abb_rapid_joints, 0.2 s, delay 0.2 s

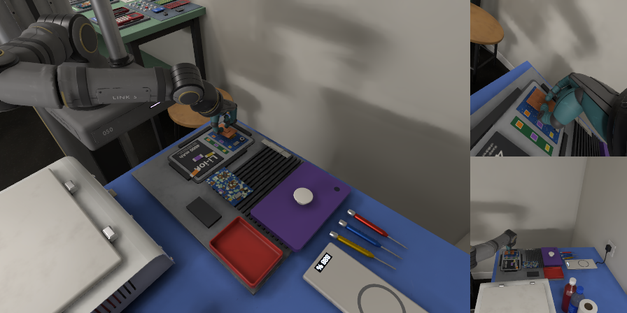R joints 55 80 82 118 -64 46 -37, 401 166 27, 1 0 -100, 4 100 0, 4, tips 15 25 91, 16 45 92, 5 38 53. Torso joints 476. Base. Camera 807 -229 501, -48 51 -71, 75 67 -3
MoveAbsJ [55.3,80.3,81.6,118.2,-63.8,46.0,-37.0], vmax, fine, tool0;
g_MoveTo 3.8;
Set_thumb [14.6,25.3,91.4];
Set_index [15.7,45.1,92.2];
Set_middle [5.3,38.2,53.1];
Set_torso [475.6];
Set_base [0.0,0.0,0.0];

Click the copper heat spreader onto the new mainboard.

MoveAbsJ [53.8,80.7,79.6,117.3,-64.8,44.3,-35.9], vmax, fine, tool0;
g_MoveTo 0.4;
Set_thumb [15.6,34.6,87.0];
Set_index [17.7,36.3,86.9];
Set_middle [5.2,37.8,53.6];
